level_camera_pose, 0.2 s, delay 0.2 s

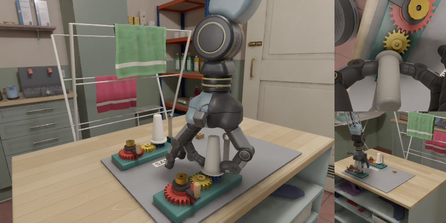R 95 249 426, -3 100 -1, -84 -1 54, 31, tips 0 -31 157, 30 95 176, 0 23 159, -30 95 177. Camera 1163, -1 26 97, 100 3 0
R524562357497600499416499554031t500500500i500500500m500500500r500500500

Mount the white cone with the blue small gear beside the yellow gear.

R524562357497600499416498554032t500499500i500501500m500501500
